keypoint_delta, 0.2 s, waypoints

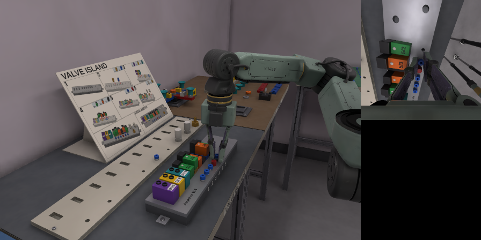R 95 368 652, 0 100 0, 96 0 -30, 11. Base. Camera 425, -1 38 93, 100 2 0

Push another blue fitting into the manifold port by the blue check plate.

R500508500511500497489500503
